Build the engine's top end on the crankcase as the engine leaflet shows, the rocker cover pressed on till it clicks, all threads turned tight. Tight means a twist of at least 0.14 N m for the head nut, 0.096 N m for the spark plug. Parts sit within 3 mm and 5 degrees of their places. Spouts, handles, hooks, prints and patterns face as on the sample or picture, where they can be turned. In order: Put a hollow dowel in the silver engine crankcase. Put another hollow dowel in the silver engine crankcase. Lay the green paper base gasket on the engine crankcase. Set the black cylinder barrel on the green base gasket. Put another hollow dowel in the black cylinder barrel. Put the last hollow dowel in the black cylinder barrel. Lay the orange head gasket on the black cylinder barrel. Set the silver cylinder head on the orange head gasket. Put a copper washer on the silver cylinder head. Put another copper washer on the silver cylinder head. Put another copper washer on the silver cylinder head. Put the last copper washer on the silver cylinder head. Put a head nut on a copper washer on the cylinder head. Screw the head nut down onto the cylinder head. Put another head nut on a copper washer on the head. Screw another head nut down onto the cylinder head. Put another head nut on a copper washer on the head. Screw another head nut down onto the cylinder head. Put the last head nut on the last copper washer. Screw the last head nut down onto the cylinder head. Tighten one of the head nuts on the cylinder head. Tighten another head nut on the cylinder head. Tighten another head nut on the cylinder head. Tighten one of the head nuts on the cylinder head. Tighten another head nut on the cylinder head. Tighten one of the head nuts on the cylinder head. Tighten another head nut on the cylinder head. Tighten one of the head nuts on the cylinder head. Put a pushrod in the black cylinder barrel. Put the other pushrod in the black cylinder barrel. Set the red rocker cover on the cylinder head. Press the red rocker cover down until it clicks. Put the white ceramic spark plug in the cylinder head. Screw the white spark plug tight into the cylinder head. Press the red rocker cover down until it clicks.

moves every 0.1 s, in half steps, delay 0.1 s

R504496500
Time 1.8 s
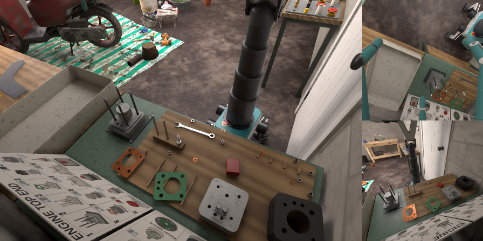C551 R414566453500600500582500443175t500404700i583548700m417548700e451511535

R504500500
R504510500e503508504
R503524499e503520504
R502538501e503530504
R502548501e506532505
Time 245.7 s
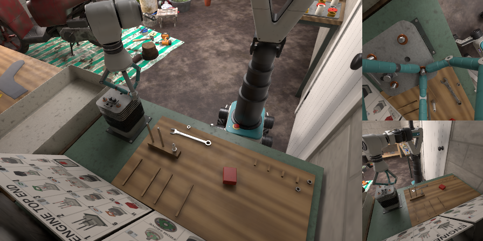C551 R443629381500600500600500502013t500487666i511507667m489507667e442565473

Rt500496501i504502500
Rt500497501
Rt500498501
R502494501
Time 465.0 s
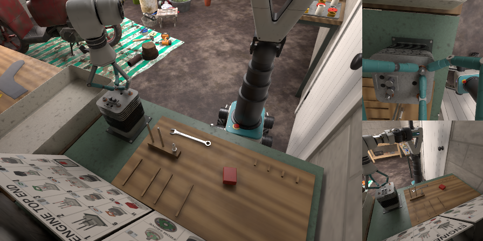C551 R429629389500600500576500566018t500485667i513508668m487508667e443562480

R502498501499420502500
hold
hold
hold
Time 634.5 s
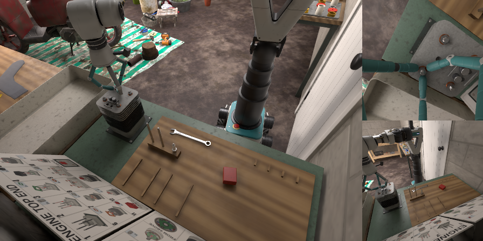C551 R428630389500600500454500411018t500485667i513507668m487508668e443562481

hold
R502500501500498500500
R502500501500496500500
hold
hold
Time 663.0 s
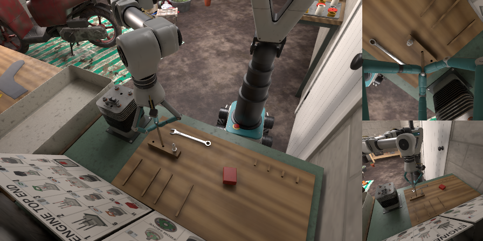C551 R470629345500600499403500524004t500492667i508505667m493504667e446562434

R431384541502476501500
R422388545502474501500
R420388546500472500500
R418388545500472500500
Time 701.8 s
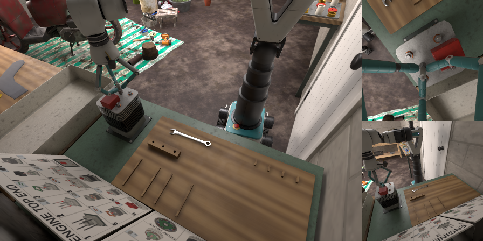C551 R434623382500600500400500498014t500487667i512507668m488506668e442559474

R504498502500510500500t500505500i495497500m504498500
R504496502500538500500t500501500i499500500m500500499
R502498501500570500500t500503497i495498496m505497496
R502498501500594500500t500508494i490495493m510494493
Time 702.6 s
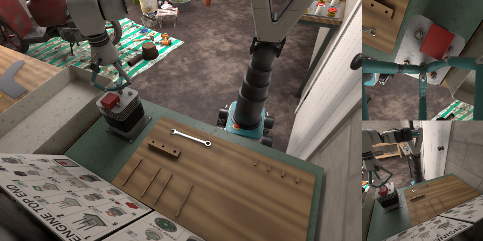C551 R434623382500600500421500562006t500491666i509504667m492505666e442559474

Rt500505497i492497496m506496497
Rt500502499i497499499m502499499
R504496502499494502500t500499500i500501500m499500500
R504496502499452502500t500499500i501501500m499501500
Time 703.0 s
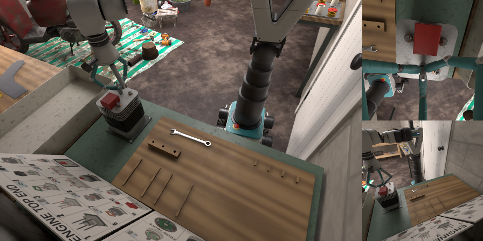C551 R434623382500600500440500580007t500491667i510504667m492505667e442559474

R502496501500408500500t500498500i502501500m498501500
R502496501500374500500
R502496501500358500500
R504496502500354500500t500499500m499500500
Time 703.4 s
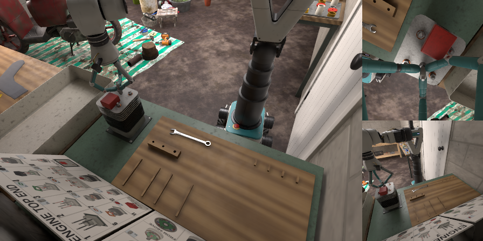C551 R434623382500600500409500541012t500489667i512505667m490506667e442559474

R504496502500352500500i500501500e498494499
R504498502500352500500t500499500
R503498499500352500500t500499501
R502498501500352500500i500501500
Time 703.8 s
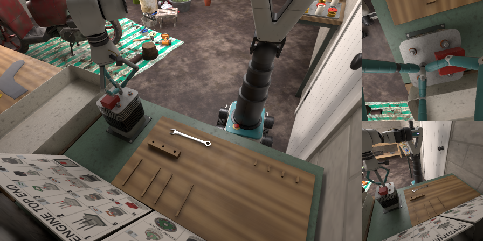C551 R434623382500600500408500461013t500488667i512506668m489506667e442559474

R502496501499352502500
R504496502499352502500m499500501
R504496502500352500500
R504498502500350500500
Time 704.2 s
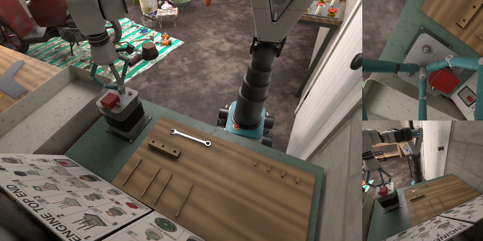C551 R434623382500600500466500406014t500487668i512507668m489506667e442559474

R503498499500350500500
R504498502500352500500
R504496502499352502500
R504496502499352502500e498494499
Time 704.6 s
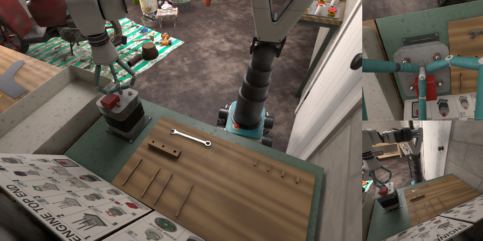C551 R434623382500600500547500412014t500487668i512507668m488506668e442559474

R502496501499352502500
R502496501500352500500
R502498501500352500500
R504498502500350500500
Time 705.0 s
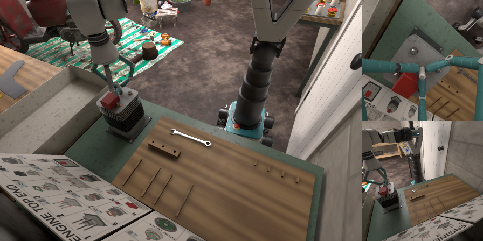C551 R434623382500600500597500475014t500487668i512507668m488506668e442559474

R504498502499350502500
R504496502499352502500
R504496502499352502500
R502496501499352502500
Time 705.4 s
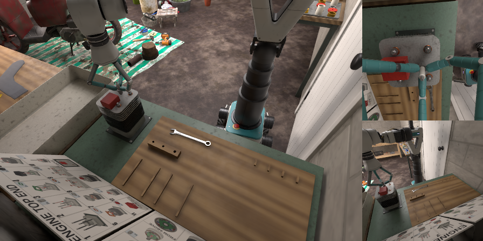C551 R434623383500600500584500554014t500487668i512507668m488506668e442559474

R503498499500358500500
R502498501500398500500
R504498502500442500500
R504496502
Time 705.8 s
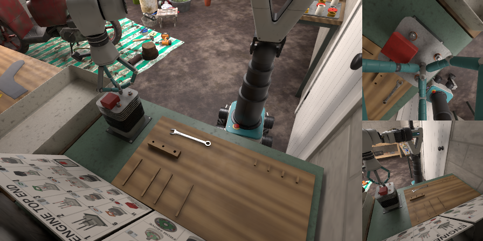C551 R434623382500600500529500596014t500487668i512507668m488506668e442560474

hold
hold
hold
R502496501500502500500t500505500i496497500m505498500
R502496501500512500500
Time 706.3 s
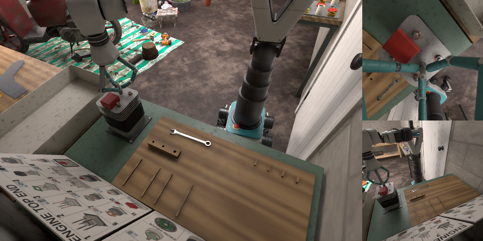C551 R434623382500600500523500597014t500487668i512507668m489506668e442560474

R502498501500550500500t500505500i496498500m505498500e498494499
R504498502500592500500t500502498i498499498m502498498
R504498502500626500500t500506496i493496495m507495495
R504498502500640500500t500510493i488494492m511492492
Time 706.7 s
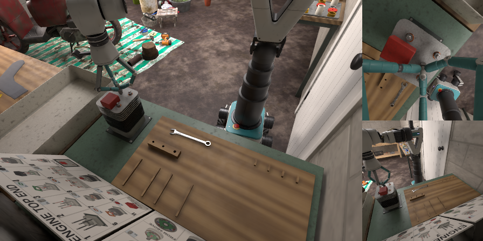C551 R434623382500600500551500586008t500490668i510505668m492505668e442559474

R504496502500646500500t500512492i486493491m512492491
R504496502500648500500t500511493i487494492
R504496502500648500500
R504496502500648500500
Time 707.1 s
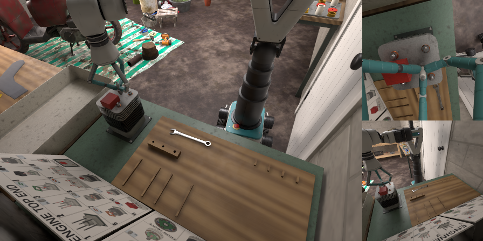C551 R434623382500600500598500522006t500491667i509504667m493505667e442559474

R504496502500648500500
R504496502500648500500e498494499
R504496502500648500500
R505494503500650500500
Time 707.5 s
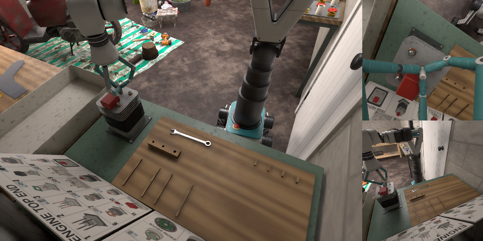C551 R434623382500600500582500443006t500491667i509504667m492505667e442559474

R505494503500650500500
R505494503500648500500
R505494503500648500500
R504494500500648500500
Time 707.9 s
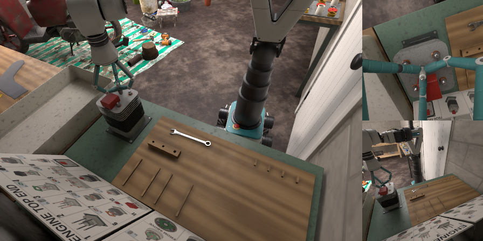C551 R434623382500600500513500401006t500491667i509505667m492505667e442559474

R504494500500648500500
R504494500500648500500
R504494500500648500500
R504494500500648500500
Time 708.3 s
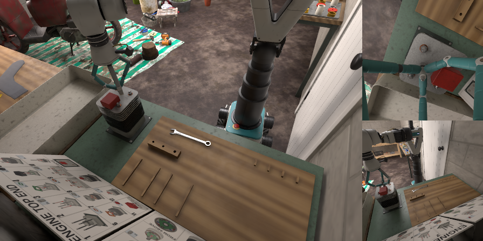C551 R434623382500600500436500423006t500491667i509505667m492505667e442559474

R504494500500648500500e498494499
R504494500500650500500t500510494i486494492m512491491
R504494500500650500500
R504494500500650500500
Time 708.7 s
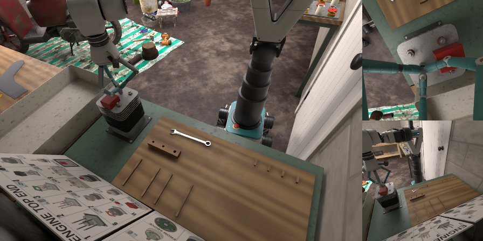C551 R434623382500600500400500495006t500491667i509505667m492505667e442559474

R504494502500648500500
R504494502500640500500
R504494502500602500500
R504494502500558500500t500507496i489496494m509493494
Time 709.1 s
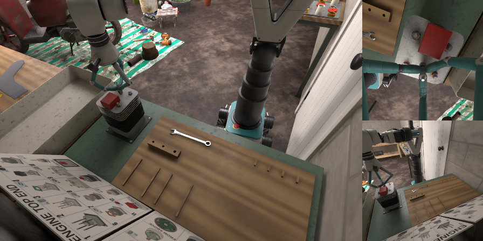C551 R434623382500600500427500569006t500491667i509505667m492505667e442559474

R504494502500522500500t500502498i496498498m503497498
R504494502500496500500t500499500i500500501m499500500
R504494502500452500500t500499500i501501500m499501500
R504496502500408500500t500499500i502501500m498501500
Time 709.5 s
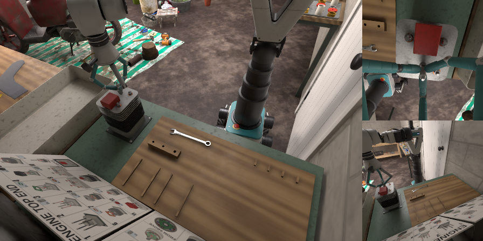C551 R434623382500600500437500578008t500490667i510505668m491506668e442559474

R504496502499374502500t500498500i502501499
R502498501499360502500
R502498501500354500500m499501500e498496499
R502498501500352500500t500499500
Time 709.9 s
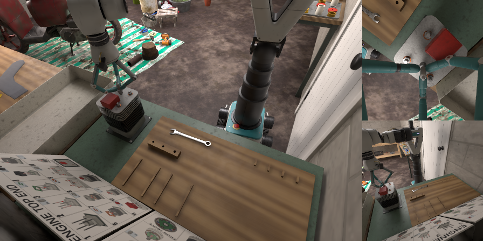C551 R434623382500600500402500522012t500488667i512506667m490506668e442559474

R502496501500352500500m499500500
R504496502500352500500
R504498502499352502500
R504498502499350502500
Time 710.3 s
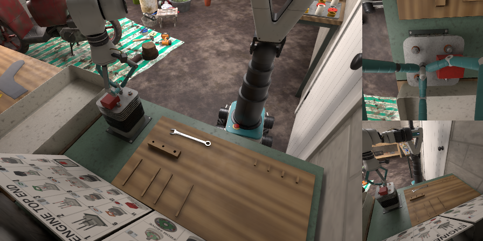C551 R434623382500600500418500443014t500487667i512506667m489507668e442559474

R504498502499350502500
R502496501500352500500
R502496501502352501500
R503496499502352501500e498496499
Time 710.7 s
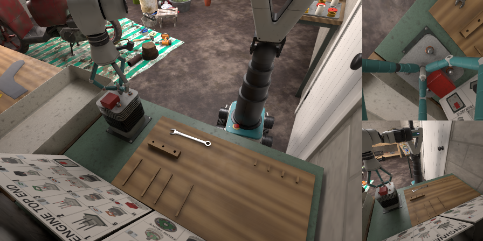C551 R434623382500600500487500401014t500487667i512506667m489507668e442559474

R504498502500352500500
R504496502500352500500
R504498502500352500500
R502498501499350502500
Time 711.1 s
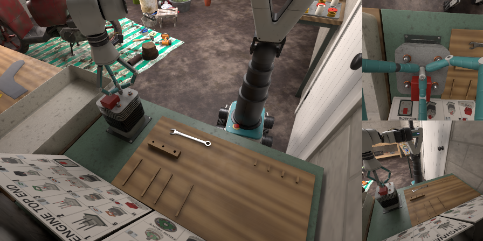C551 R434623383500600500564500423014t500487667i512506667m489507668e442559474

R502498501499350502500
R504496502499352502500
R504496502500352500500
R504496502500352500500
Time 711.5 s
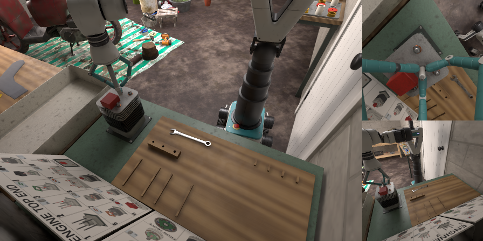C551 R434623382500600500600500496014t500487667i512506667m489507668e442559474

R503496499500352500500e499498502
R502496501499352502500
R504496502499352502500
R504498502499358502500
